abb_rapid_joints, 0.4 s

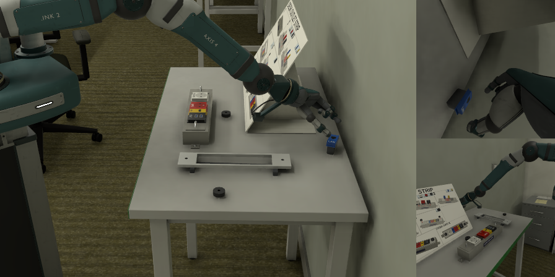R joints -67 74 59 -14 -65, 397 737 921, 73 32 -61, -40 92 0, 45, tips 15 6 124, 15 88 125, 7 44 74. Torso joints 739. Base. Camera 1156 -211 1536, -71 52 -48, 60 80 -2
MoveAbsJ [-67.2,74.4,59.1,-14.3,-65.4], vmax, fine, tool0;
g_MoveTo 45.2;
Set_thumb [15.1,5.6,124.3];
Set_index [15.5,88.2,125.4];
Set_middle [6.6,43.5,74.0];
Set_torso [739.3];
Set_base [0.0,0.0,0.0];

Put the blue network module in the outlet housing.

MoveAbsJ [-67.3,79.3,54.9,-15.1,-65.4], vmax, fine, tool0;
g_MoveTo 45.5;
Set_thumb [15.1,5.7,124.3];
Set_index [14.9,88.7,125.4];
Set_middle [6.6,43.7,73.6];
Set_base [0.3,0.0,0.0];
